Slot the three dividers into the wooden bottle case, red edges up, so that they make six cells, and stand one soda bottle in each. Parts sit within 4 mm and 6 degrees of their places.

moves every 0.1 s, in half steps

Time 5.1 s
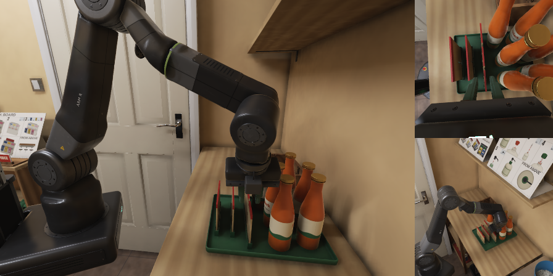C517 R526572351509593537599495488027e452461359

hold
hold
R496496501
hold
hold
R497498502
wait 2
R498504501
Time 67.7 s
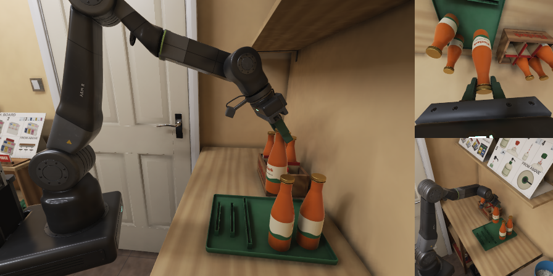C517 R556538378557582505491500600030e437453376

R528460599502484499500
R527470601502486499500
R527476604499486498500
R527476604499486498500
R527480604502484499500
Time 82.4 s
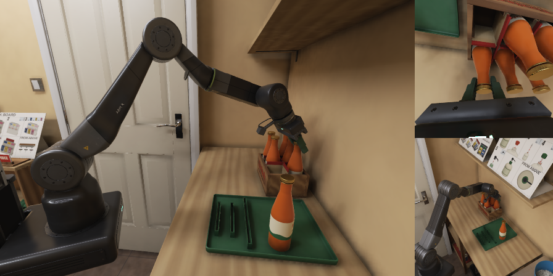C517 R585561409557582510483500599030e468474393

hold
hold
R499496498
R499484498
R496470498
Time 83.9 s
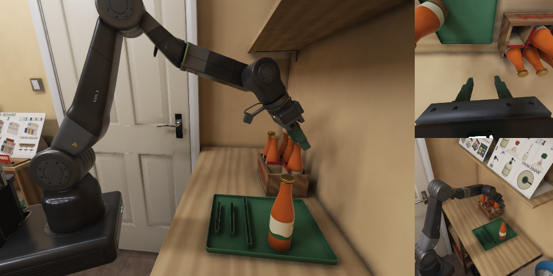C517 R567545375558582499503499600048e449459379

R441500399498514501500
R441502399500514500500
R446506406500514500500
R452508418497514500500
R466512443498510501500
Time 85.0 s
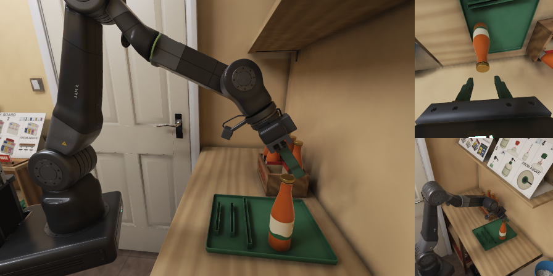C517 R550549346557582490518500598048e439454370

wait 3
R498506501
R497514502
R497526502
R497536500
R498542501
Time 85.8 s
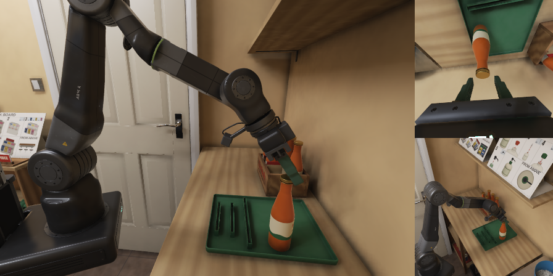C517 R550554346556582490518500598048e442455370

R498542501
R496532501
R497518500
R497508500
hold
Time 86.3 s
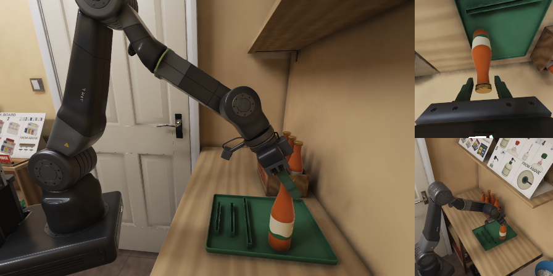C517 R551561346557582490518500598048e446457369

hold
R498498501500500500460
R498498501500500500460
R498500501500500500460
hold
R496498501499500498462
hold
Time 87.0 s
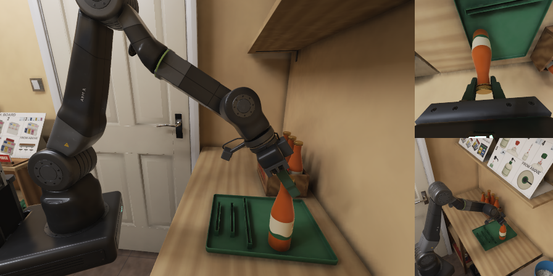C517 R550562346557582490518500598030e446457369

hold
hold
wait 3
R498486501
R498472501
R499450506500498500500
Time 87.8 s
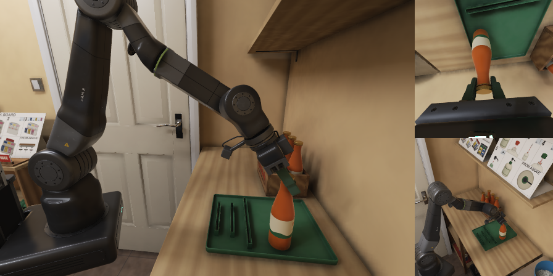C517 R551560346557582489518500598030e445457370

R502434516500494500500
R509428543499488498500
R516434570499484498500
R523444589500482500500
R527452597502482499500
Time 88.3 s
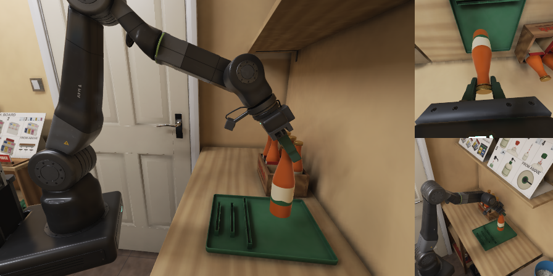C517 R554544359557582495508500600030e439454373

R527458601500482497500
R527462601500482497500
R526466603500480500500
R526468603500480500500
R527470604499482498500
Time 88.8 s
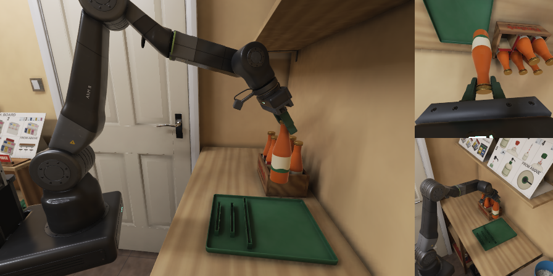C517 R562535386557582505490500600030e441455380

R527474601500482497500
R524478594502482499500
R520486582500484500500
R514496557499490498500
R506506532502494499500
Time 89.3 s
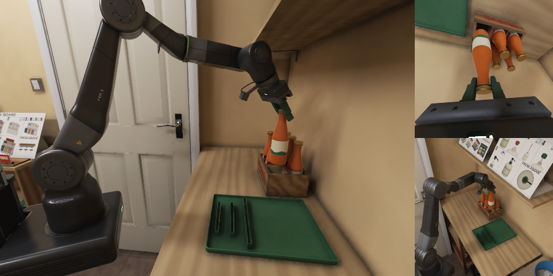C517 R568532409556582513477501597030e447459387

R501502512502496499500
hold
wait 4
R496496498
hold
R496496498
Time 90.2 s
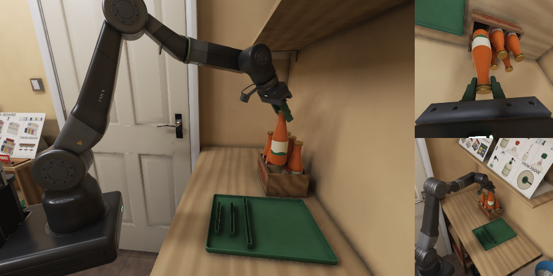C517 R569533411556582514475500597030e448460388

hold
hold
R499500498
R500506500500500503500
R500512500
R500516500501500502500
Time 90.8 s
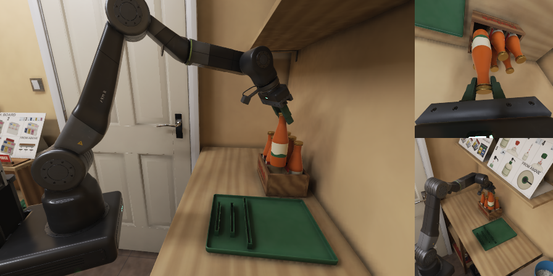C517 R569536411555583514475500597030e449460388

R497520500
R497524500
R496538501
R494554499
R496564498
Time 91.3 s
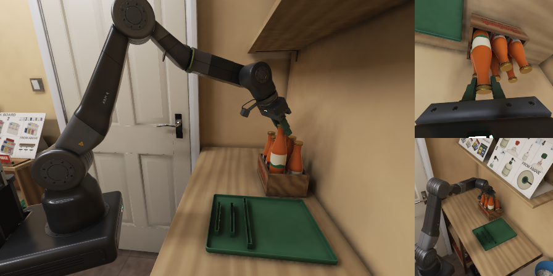C517 R569547411555582515475499597030e452462389

R497564500
R497556500
R496546501
R496532498
R496520498
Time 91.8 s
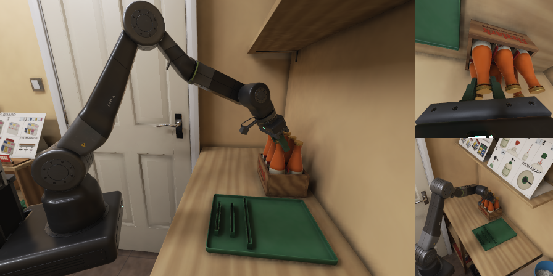C517 R569561411555582515475499597030e457466391

R496508498
hold
hold
hold
R498504501500500503518
hold
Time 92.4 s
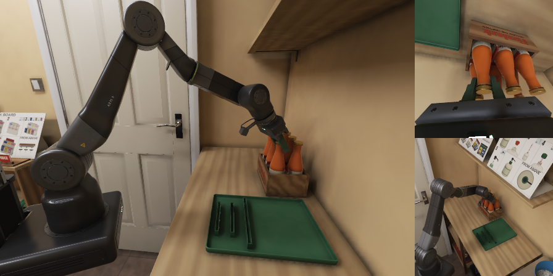C517 R569561411555582515475499597030e458466391

hold
hold
R499496498
R498486497
R497474500
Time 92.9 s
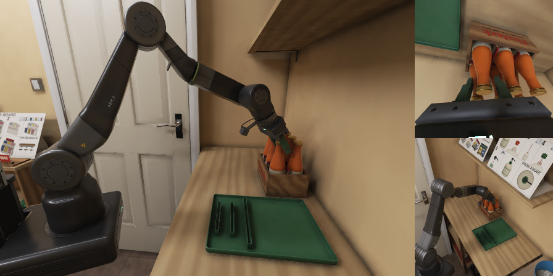C517 R569561411554583515475499597048e458466391

R497452500
R496434501
R484426495
R467430492500500500540
R441442487500500500540
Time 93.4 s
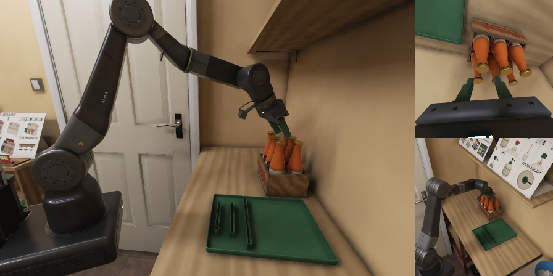C517 R566545410554583515475499597048e449460388

R420458482500500500540
R406470477500500500540
R403480477500500500540
R412486478500500500537
R424490481
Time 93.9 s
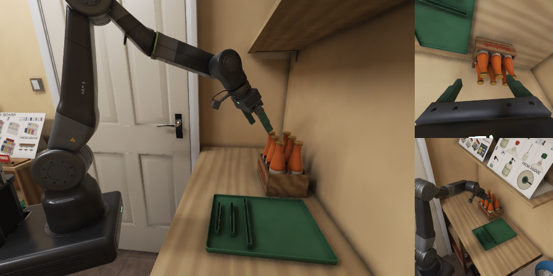C517 R545538405555583515475499597102e428451381

R446492487
R467496492
R485498496
hold
hold
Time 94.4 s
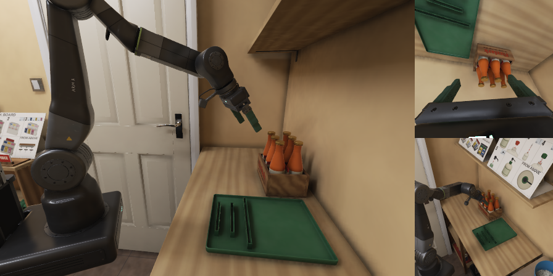C517 R535536402554583515475499597110e421449379

hold
hold
hold
hold
hold
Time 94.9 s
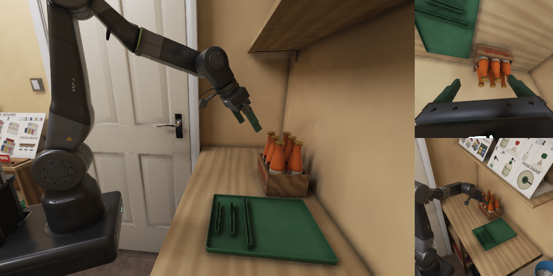C517 R535536402554583515475499597110e421449379

hold
hold
hold
hold
hold
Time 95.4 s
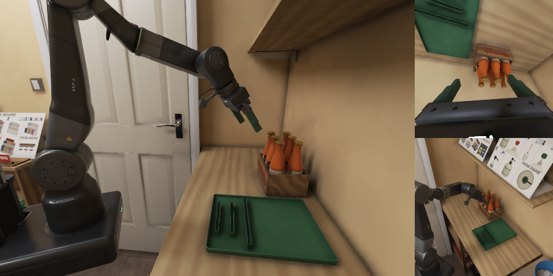C517 R535536402554583515475499597110e421449379

done
